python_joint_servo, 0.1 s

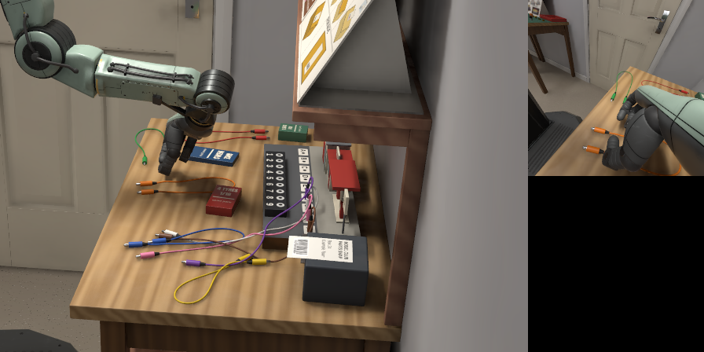R joints 13 10 77 29 -111 -89, 412 1 41, -38 -8 -92, 2 100 -10, 21, tips 22 28 129, 23 84 130, 8 53 90, -13 48 80. Torso joints 794. Camera 402 -1720 866, 12 89 -44, 99 -11 5
arm.servo_j([0.234, 0.175, 1.337, 0.504, -1.936, -1.560])
arm.gripper.move(0.021)
arm.move_thumb(0.022, 0.028, 0.129)
arm.move_index(0.023, 0.084, 0.130)
arm.move_middle(0.008, 0.053, 0.090)
arm.move_ring(-0.013, 0.048, 0.080)
torso.move(0.794)

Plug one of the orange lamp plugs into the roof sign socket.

arm.servo_j([0.234, 0.162, 1.334, 0.502, -1.921, -1.568])
arm.gripper.move(0.018)
arm.move_thumb(0.022, 0.032, 0.129)
arm.move_index(0.023, 0.081, 0.130)
arm.move_middle(0.008, 0.053, 0.089)
